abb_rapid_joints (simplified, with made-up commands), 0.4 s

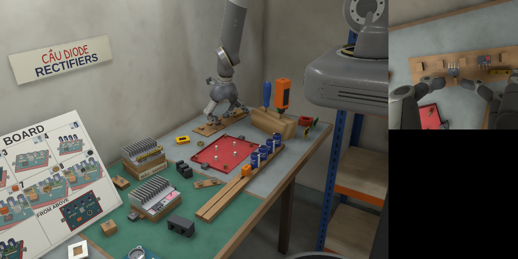R joints 15 58 -4 103 20 9 68, 599 -181 37, 19 -6 -98, -32 -95 0, 29, tips 0 -28 158, 30 125 157, 0 25 160, -30 125 157. Torso joints 911. Base. Camera -41 796 570, 56 -70 -44, -80 -60 -7
MoveAbsJ [15.5,58.2,-3.6,103.2,19.6,8.7,68.1], v10, fine, tool0;
g_MoveTo 29.3;
Set_thumb [0.0,-27.5,157.6];
Set_index [30.3,125.2,156.6];
Set_middle [0.0,25.1,160.0];
Set_ring [-30.3,124.7,156.8];
Set_torso [911.0];
Set_base [0.0,0.0,0.0];

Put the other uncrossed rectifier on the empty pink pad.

MoveAbsJ [12.7,62.6,-7.2,96.2,17.6,17.7,67.9], v80, fine, tool0;
g_MoveTo 30.0;
Set_thumb [0.0,-27.5,157.5];
Set_index [30.3,125.2,156.7];
Set_middle [0.0,25.4,160.1];
Set_ring [-30.3,124.3,156.3];
